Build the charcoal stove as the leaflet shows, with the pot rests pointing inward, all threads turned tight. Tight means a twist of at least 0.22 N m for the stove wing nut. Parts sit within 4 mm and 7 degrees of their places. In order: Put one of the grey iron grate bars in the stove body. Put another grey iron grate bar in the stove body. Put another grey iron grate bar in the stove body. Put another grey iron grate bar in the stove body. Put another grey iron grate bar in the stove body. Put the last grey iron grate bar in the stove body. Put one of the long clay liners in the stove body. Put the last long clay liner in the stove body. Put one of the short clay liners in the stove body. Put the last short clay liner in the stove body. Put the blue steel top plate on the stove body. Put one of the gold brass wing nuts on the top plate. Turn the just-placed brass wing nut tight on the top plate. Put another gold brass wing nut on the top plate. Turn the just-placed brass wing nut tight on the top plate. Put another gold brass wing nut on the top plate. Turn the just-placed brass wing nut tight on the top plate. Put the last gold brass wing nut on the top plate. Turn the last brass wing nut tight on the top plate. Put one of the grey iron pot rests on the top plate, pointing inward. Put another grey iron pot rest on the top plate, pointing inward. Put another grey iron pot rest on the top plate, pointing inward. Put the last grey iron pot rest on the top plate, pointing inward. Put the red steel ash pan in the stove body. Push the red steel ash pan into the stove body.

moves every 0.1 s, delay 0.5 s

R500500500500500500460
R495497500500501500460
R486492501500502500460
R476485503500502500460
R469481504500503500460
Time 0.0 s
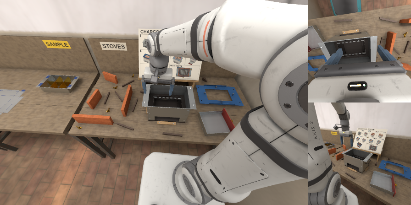C551 R505599348500600500401500510110e539510268

R471488500500503500460
R478501495500502500460
R485512497500501501463
R487515505
R483514520499501500500
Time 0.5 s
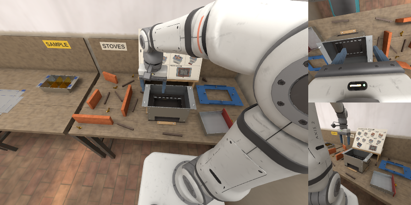C551 R496594349500600501401500513074e537510270

R477510534
R472509544500502500500
R471509546
R472513545500502501500
R474521543500502501500
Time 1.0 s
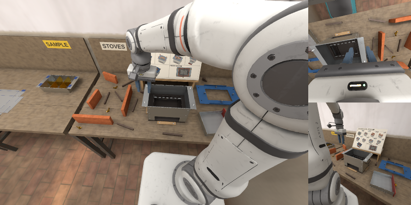C551 R487598352500600500401500516029e532511277

R478532536501502500500
R483542528501502500500
R489549517
R495553509
R498555503
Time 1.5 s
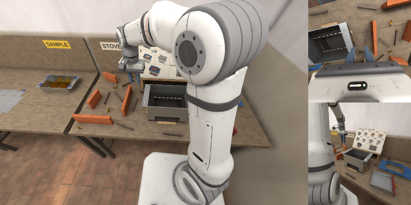C551 R473605374500600499402500519028e518519299

R500555500
R500554500
R501551500
R500540500
R500526500
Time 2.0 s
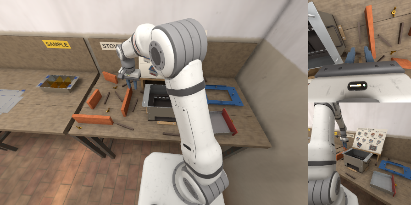C551 R467630383500600500402500521028e510528313

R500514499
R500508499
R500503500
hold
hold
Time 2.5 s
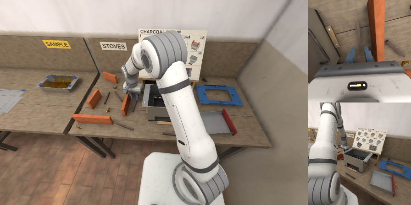C551 R467653383500600500402500521028e505536321

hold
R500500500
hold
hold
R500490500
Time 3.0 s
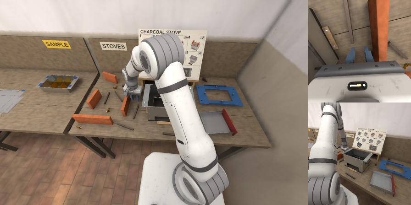C551 R467655383500600500402500521028e504537322

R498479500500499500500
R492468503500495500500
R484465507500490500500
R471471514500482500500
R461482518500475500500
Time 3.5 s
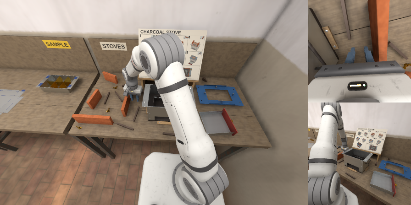C551 R468654383500600500402500521028e504536321

R455495521500472500500
R454503521500472500500
R456513522500474500500
R459521522500476501500
R466529521500478501500
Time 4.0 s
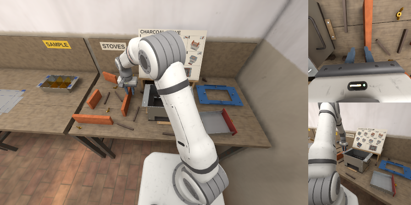C551 R456639388500600500400500497028e501537320

R474530519500481501500
R484525513501487500500
R491516508501493500500
R497508503501497501500
R499504501500499501500
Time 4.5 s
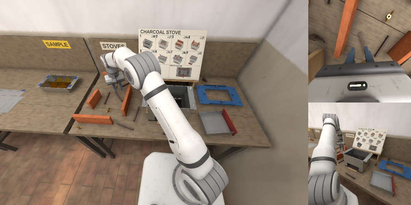C551 R435647399500600499412500453028e488557330

R500502500
hold
hold
hold
R500506501
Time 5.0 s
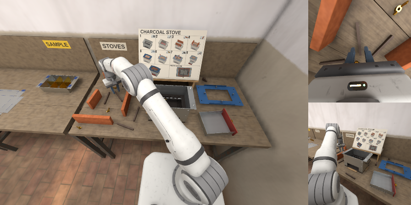C551 R430655403500600500419500441028e484566334

R500512501
R501516501
R501516500
R500514500
R500510500
R500505500
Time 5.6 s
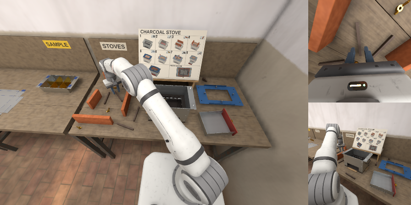C551 R430657404500600500419500441028e484568334

R500502500
R500501500
hold
hold
hold
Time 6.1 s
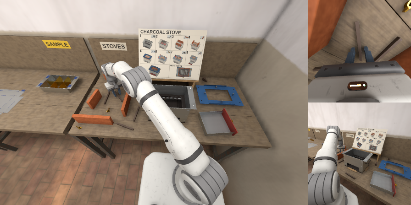C551 R430664404500600500419500441028e483570335

R500500500500499500472
hold
hold
hold
hold
hold
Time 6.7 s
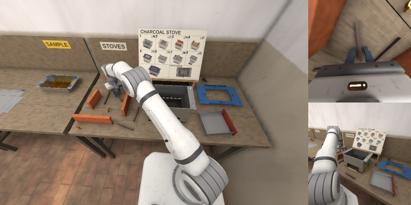C551 R430664404500600500419500441028e483571335

R500498500
R500489500
R500477500
R501463499500501500500
R504453497500503500500
R512450494500507499500
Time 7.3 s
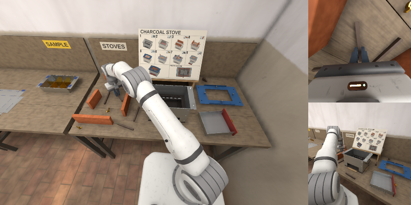C551 R430664404500600500419500441009e483571335

R521453489500512499500
R530463483500518500500
R538472479500522500500
R543478477500521500500
R545480477499518499500
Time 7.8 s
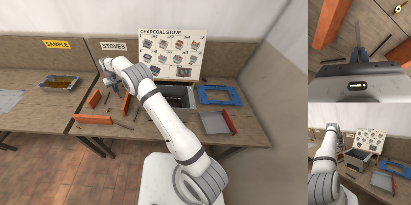C551 R432648403500600500418500443009e486560331

R545479477499514499500
R545477477500509499500
R544475479500503500500
R544474480
R544475481499498500500
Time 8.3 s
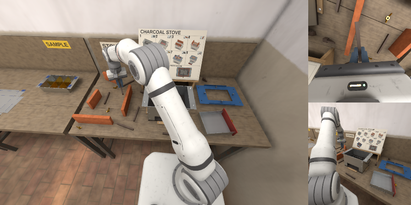C551 R449632393500600501404500473009e500538320

R546478481
R548485483
R550492485500501499500
R552501489500503499500
R552508491500505499500
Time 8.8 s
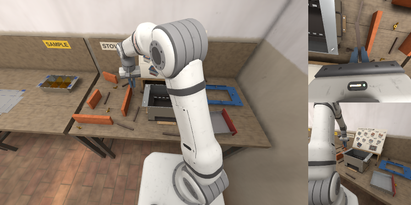C551 R472620382500600500401500483009e516523306

R551516494500506500500
R549521495500507500500
R549523497500508499500
R548523497500508499500
R548524497499508500500
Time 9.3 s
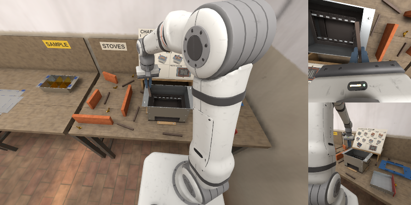C551 R498616374500600500401500484009e528516296

R547524497500508500500
R540522498500506499500
R530520498500505499500
R516517499
R506514499
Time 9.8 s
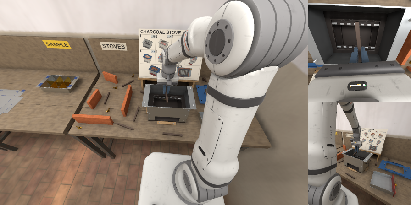C551 R523627372500600500400500498009e536515297

R500509500
R500506500
R500502500
hold
hold
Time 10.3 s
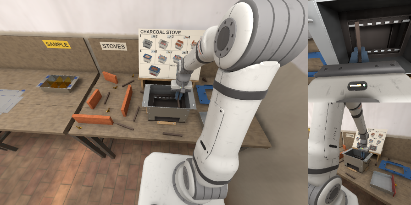C551 R539638371500600500400500506009e539517302

hold
R500504499
R500508499500501500500
R500510499
R500508500
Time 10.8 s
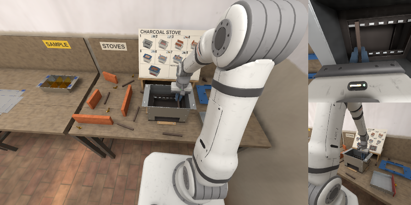C551 R539640371500600500400500506009e539518303

R500506500
R500504500
R500503500
hold
hold
R500500500
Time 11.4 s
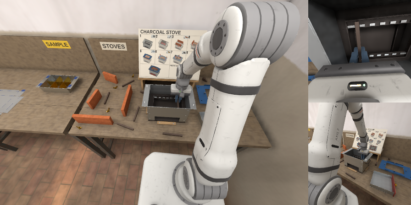C551 R539644371500600500400500507009e539519306

hold
hold
R500500500500500500510
hold
hold
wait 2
